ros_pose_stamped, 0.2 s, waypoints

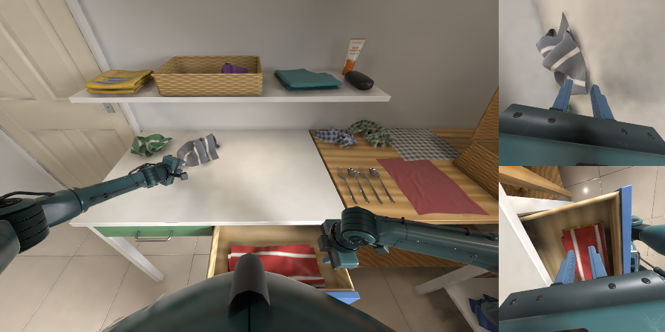R 319 -227 854, 10 0 -99, -99 -1 -10, 24. L 688 305 866, 83 -13 -55, -47 37 -80, 34. Base. Head 0 43. Camera 112 0 1404, 73 0 -68, 0 -100 0
right_pose: {position: {x: 0.3187, y: -0.2269, z: 0.8537}, orientation: {x: -0.709, y: 0.703, z: -0.038, w: 0.036}}
right_gripper: {position: 0.0244}
left_pose: {position: {x: 0.6880, y: 0.3048, z: 0.8655}, orientation: {x: -0.466, y: 0.746, z: -0.311, w: 0.361}}
left_gripper: {position: 0.0337}
base: {forward: 0.0000, left: 0.0000, turn_left: 0.000}
head: {pan: 0.000, tilt: 0.750}

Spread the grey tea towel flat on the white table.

left_pose: {position: {x: 0.6859, y: 0.2895, z: 0.8716}, orientation: {x: -0.412, y: 0.777, z: -0.270, w: 0.391}}
left_gripper: {position: 0.0367}
base: {forward: 0.0002, left: 0.0000, turn_left: 0.000}
head: {pan: 0.002, tilt: 0.748}
